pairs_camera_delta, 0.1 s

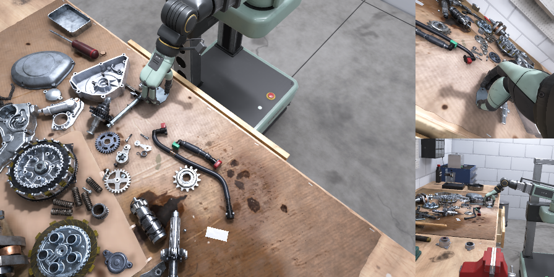R -138 -128 877, -3 47 88, -66 65 -37, 34, tips 14 22 124, 24 70 125, 6 73 126, -10 42 59. Camera 1535, 3 -47 -88

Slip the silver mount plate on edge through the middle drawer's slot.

position x=+23 y=+11 z=-4 rotation rx=-0.2 ry=+2.5 rz=+4.5 grip=-15 thumb thumb_x=+1 thumb_y=+7 thumb_z=-1 index index_x=+0 index_y=-4 index_z=+0 middle middle_x=+0 middle_y=-3 middle_z=-1 ring ring_x=+0 ring_y=+0 ring_z=+0
